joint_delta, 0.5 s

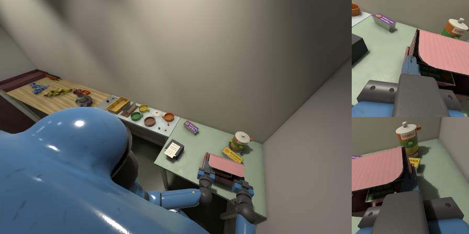R joints -10 -14 98 18 -17 -17, 533 -117 141, 89 24 -38, 25 -97 -3, 2. L joints -46 -10 95 -68 -64 88, 473 81 140, 88 30 -38, 34 -94 3, 2. Torso joints 831. Base. Camera 93 50 919, 55 43 -72, 61 -79 0

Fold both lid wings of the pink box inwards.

R501502500490489510540 L500500501500500501553 B500500500
